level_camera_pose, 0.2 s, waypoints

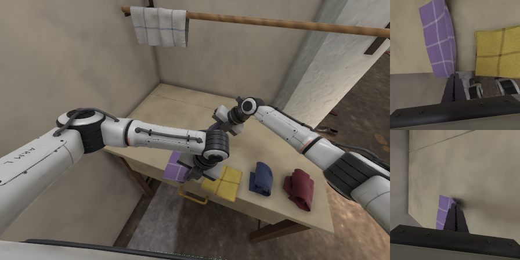R 57 534 448, -55 81 21, 75 59 -29, 2. L -28 533 234, -31 94 12, 89 33 -33, 2. Base. Head 6 49. Camera 1358, 0 75 66, 100 0 0
R514634362445581521575559471002 L493633309469594512589533467002 B500500500 E500500

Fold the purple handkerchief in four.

R519638361444580522575560472005 L497638307470594512589533467005
